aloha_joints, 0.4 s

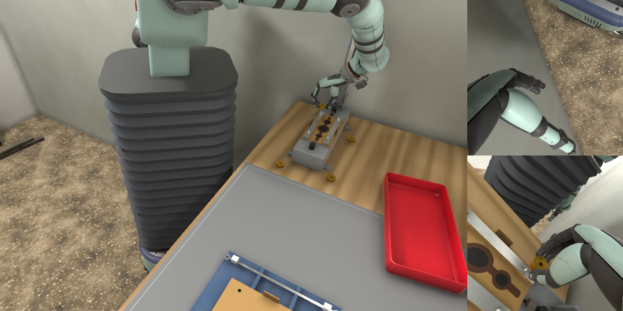R joints 92 26 -126 61 -36 74 30, 451 -95 862, 0 0 -100, -80 60 0, 18, tips 13 24 105, 20 55 105, 6 55 105. L joints -29 10 0 51 0 -31 0, -102 384 500, -68 30 -67, -70 0 71, 81, tips 13 10 103, 18 -89 104, 3 -89 105. Torso joints 310. Base. Camera -2 -906 1366, 15 75 -64, 98 -17 3
[-0.501, 0.173, 0.002, 0.895, 0.001, -0.535, -0.002, 1.00, 0.013, 0.010, 0.103, 0.018, -0.089, 0.104, 0.003, -0.089, 0.105, 1.601, 0.459, -2.203, 1.071, -0.635, 1.298, 0.524, 0.23, 0.013, 0.024, 0.105, 0.020, 0.055, 0.105, 0.006, 0.055, 0.105, 0.310, 0.000, 0.000, 0.000]

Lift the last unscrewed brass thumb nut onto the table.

[-0.499, 0.173, 0.002, 0.893, 0.001, -0.534, -0.002, 1.00, 0.013, 0.010, 0.103, 0.018, -0.089, 0.104, 0.003, -0.089, 0.105, 1.629, 0.646, -2.179, 1.482, -0.329, 0.600, 1.188, 0.03, 0.015, 0.043, 0.098, 0.019, 0.046, 0.102, 0.005, 0.046, 0.102, 0.310, 0.000, 0.000, 0.000]
